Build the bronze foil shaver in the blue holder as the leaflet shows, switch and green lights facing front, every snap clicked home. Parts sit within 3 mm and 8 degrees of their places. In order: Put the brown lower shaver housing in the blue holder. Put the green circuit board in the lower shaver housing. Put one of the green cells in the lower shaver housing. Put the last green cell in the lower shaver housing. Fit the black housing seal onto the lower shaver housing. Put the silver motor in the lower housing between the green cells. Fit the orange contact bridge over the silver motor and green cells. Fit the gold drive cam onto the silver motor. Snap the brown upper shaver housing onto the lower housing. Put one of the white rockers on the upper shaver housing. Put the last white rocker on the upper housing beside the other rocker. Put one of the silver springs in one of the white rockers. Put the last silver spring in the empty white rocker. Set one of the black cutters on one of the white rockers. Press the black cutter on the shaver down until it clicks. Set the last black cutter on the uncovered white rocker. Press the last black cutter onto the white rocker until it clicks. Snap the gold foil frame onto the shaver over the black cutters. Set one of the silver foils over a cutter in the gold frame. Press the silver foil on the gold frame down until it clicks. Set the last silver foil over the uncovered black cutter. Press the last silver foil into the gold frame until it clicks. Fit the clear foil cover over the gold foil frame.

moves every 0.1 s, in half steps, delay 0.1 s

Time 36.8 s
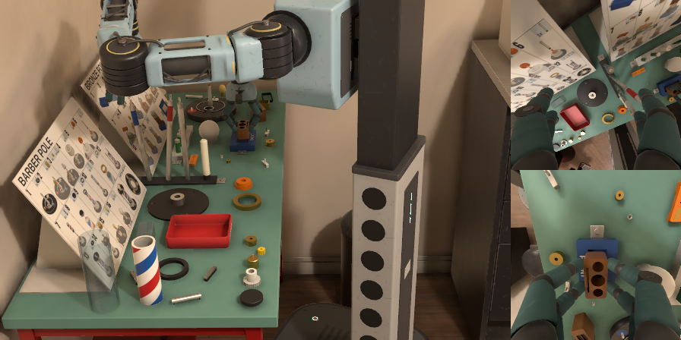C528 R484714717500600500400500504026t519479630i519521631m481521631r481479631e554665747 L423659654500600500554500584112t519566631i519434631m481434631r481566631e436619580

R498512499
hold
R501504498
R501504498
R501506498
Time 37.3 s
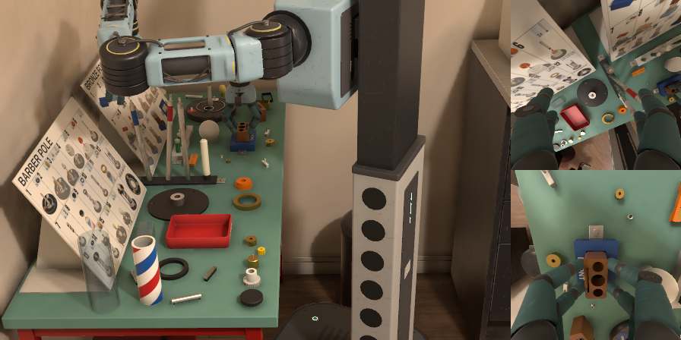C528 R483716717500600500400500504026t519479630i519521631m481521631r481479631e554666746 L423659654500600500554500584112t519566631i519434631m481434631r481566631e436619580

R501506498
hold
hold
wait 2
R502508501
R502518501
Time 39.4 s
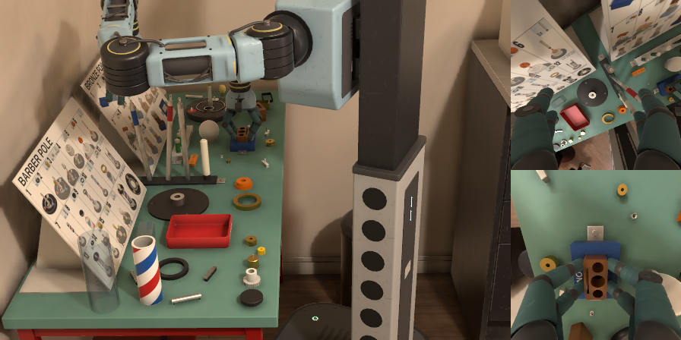C528 R483720717499600500400499504025t519479629i519520630m481520630r481479630e554667746 L423659654500600500554500584112t519566631i519434631m481434631r481566631e436619581

R503494499
R503494499
hold
Rt500523491i500465482m500465481
hold
Rt500522491i500466482r500535482
Rm500466482r500534483
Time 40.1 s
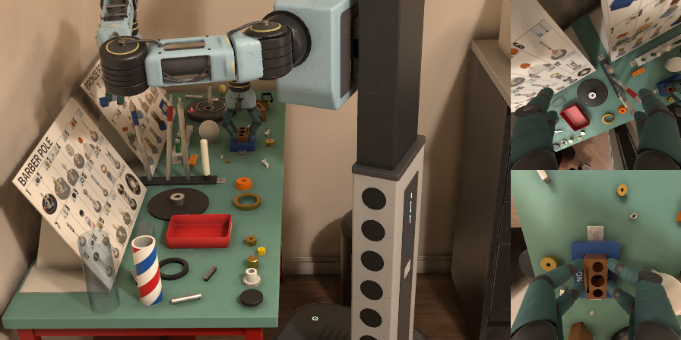C528 R483720717500600500400500504027t519478630i519522631m481521631r481478630e554666746 L423659654500600500554500584112t519566631i519434631m481434631r481566631e436619580

hold
Rt500517494i500474489m500474489r500526489
R503496499t500506498i500491497m500491497r500509497
R503498499t500499500i500501500m500501500r500499500
R503500499t500497500i500503500m500503500r500497500
R501498498t500495500i500504500m500504500r500495500
R501488498t500489501i500510500m500511500r500490500
R501476498t500491501
R503468499m500507500
R503470499
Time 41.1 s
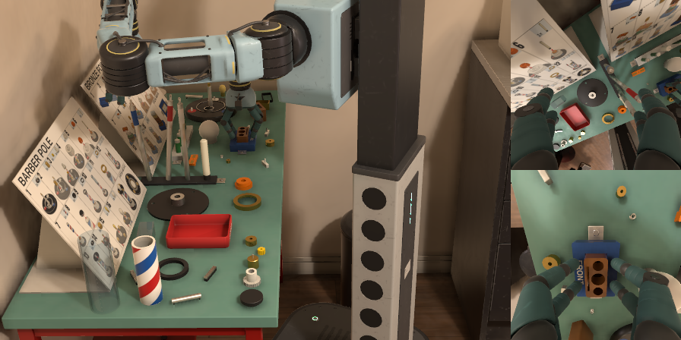C528 R483718717500600500400500504047t519468631i519531631m481532631r481469630e554666746 L423659654500600500554500584112t519566631i519434631m481434631r481566631e436619580

R503478499
hold
hold
hold
hold
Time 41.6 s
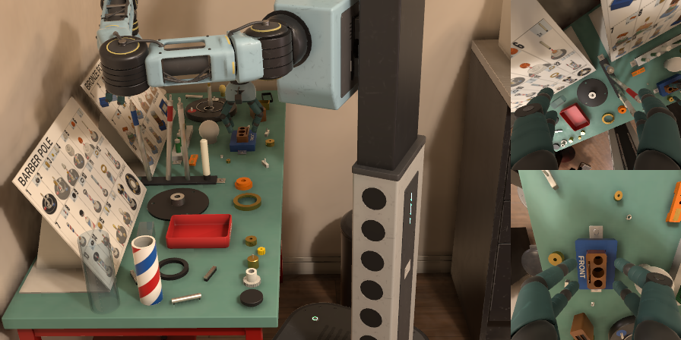C528 R483714717500600500400500504050t519467631i519533631m481533631r481467630e554665747 L423659654500600500554500584112t519566631i519434631m481434631r481566631e436619580

R505486492500498500500
R512470486500496500500
R517454478500494500500
R521446475500494500500
R520450477501494498500e492490509
R516460482501494498500e491486511
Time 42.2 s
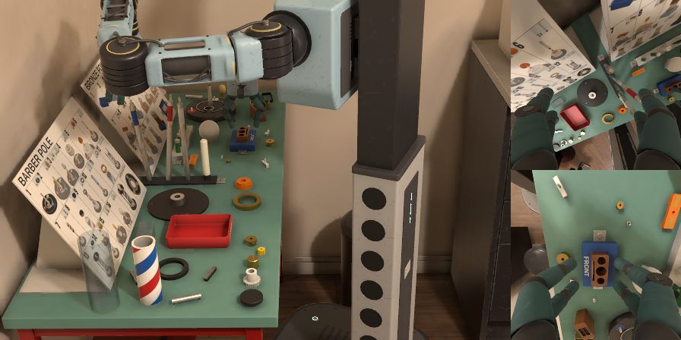C528 R486707714499600500400499501050t519467631i519533631m481533631r481467630e553664748 L423659654500600500554500584112t519566631i519434631m481434631r481566631e436619580

R510476488e492488509
hold
hold
hold
hold
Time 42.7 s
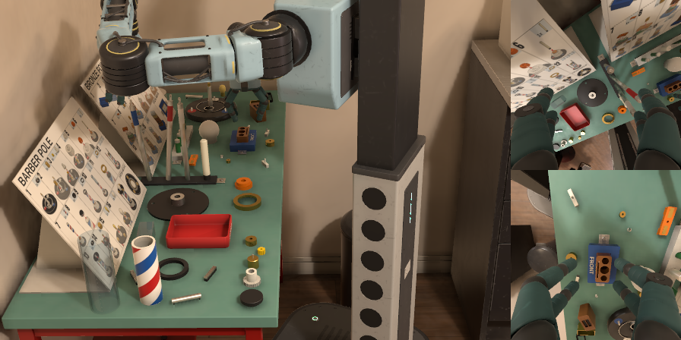C528 R487704712500600501400500499050t519467631i519533631m481533631r481467630e553663749 L423659654500600500554500584112t519566631i519434631m481434631r481566631e436618580

hold
hold
R499498497
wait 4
Re493474522
Re485446541
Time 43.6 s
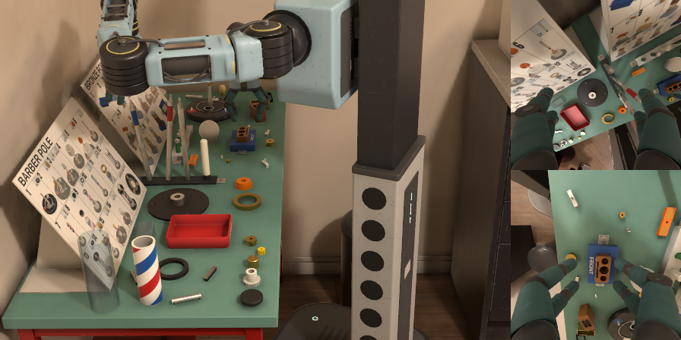C528 R487703712500600501400500499050t519467631i519533631m481533631r481467630e552663748 L423659654500600500554500584112t519566631i519434631m481434631r481566631e436618580

Re478422552
Re476414551
Re475412546
Re473414537
Re472414532
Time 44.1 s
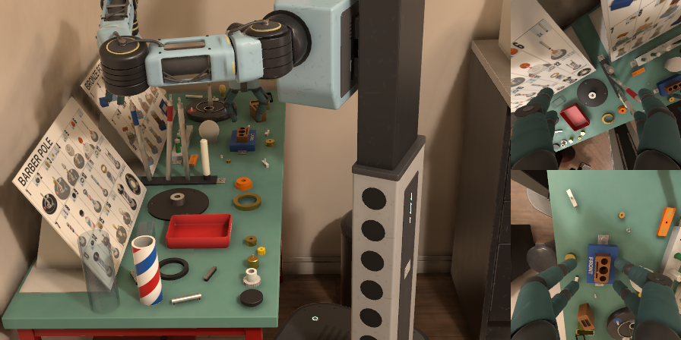C528 R487704712500600501400500499050t519467631i519533631m481533631r481467630e547647758 L423659654500600500554500584112t519566631i519434631m481434631r481566631e436619580

Re471412526
Re470412521
Re469412515
R503498499498500499500e468418508
Re476440504
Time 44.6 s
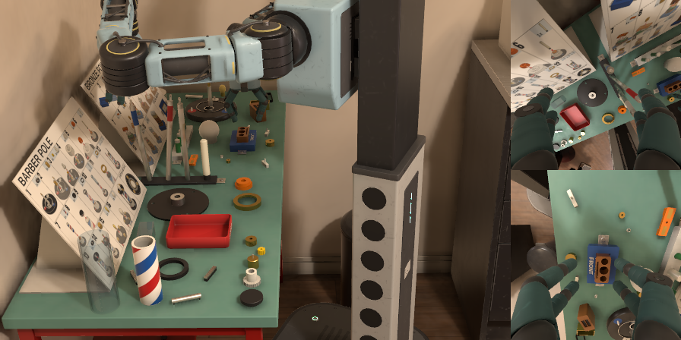C528 R487704711500600501400500499050t519467631i519533631m481533631r481467630e541630762 L423659654500600500554500584112t519566631i519434631m481434631r481566631e436619580

R502498501
hold
hold
hold
R479500510500502500500t500503500i500497500m500497500r500503500
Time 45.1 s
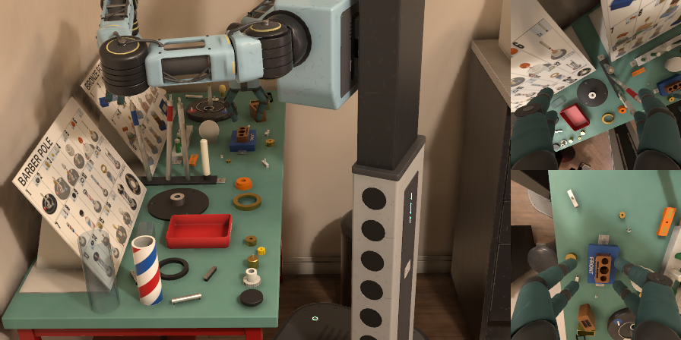C528 R487703712500600500400500499050t519467631i519533631m481533631r481467630e539625762 L423659654500600500554500584112t519566631i519434631m481434631r481566631e436619580

R456502524t500512500i500488500m500488500r500511500
R422502540
R397502555500504500500t500511500i500488500m500488500r500511500e447496482
R380502563t500504499i500494499m500494499r500505499
R372502567501504503500t500514495i500480493m500479492r500521493
